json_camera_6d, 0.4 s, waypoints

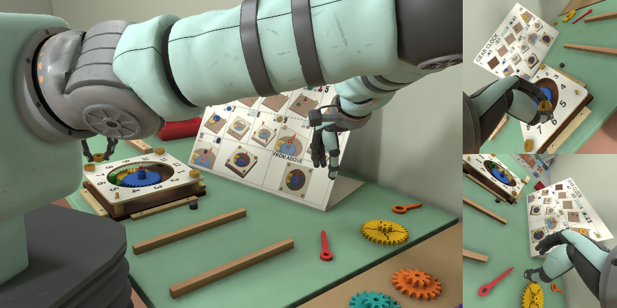R 169 23 799, 2 93 36, -19 -35 92, 42, tips 13 12 105, 20 66 105, 6 66 106. L -283 3 958, 2 94 35, -88 18 -43, 20, tips 13 -21 105, 20 -52 106, 6 -54 105. Base. Camera 461, -2 -93 -36
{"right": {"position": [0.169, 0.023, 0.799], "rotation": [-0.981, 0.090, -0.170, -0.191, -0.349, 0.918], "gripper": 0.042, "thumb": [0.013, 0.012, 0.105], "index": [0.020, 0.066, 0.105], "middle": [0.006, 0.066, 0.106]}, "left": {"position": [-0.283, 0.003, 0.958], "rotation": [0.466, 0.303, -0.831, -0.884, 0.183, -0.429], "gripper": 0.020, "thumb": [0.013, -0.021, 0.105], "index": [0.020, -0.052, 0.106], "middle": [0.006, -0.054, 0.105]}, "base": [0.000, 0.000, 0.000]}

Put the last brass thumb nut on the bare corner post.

{"right": {"position": [0.169, 0.023, 0.799], "rotation": [-0.981, 0.091, -0.170, -0.191, -0.349, 0.918], "gripper": 0.042, "thumb": [0.013, 0.012, 0.105], "index": [0.020, 0.066, 0.105], "middle": [0.006, 0.067, 0.106]}, "left": {"position": [-0.267, 0.023, 0.947], "rotation": [0.420, 0.178, -0.890, -0.904, 0.165, -0.393], "gripper": 0.005, "thumb": [0.015, -0.030, 0.103], "index": [0.019, -0.045, 0.103], "middle": [0.006, -0.052, 0.105]}, "base": [0.000, 0.000, 0.000]}
